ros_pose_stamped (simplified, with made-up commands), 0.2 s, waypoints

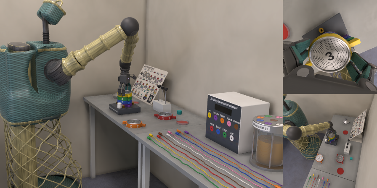R 603 -62 135, 0 0 -100, -75 -66 0, 112. Base. Camera -618 -2487 780, 48 85 -23, 87 -49 2
pose: {position: {x: 0.6034, y: -0.0624, z: 0.1351}, orientation: {x: -0.912, y: 0.411, z: 0.000, w: 0.001}}
gripper: {position: 0.1120}
base: {forward: 0.0000, left: 0.0000, turn_left: 0.000}

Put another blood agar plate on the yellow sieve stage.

pose: {position: {x: 0.6046, y: -0.0645, z: 0.1537}, orientation: {x: -0.912, y: 0.410, z: 0.000, w: 0.001}}
base: {forward: -0.0002, left: 0.0000, turn_left: 0.000}
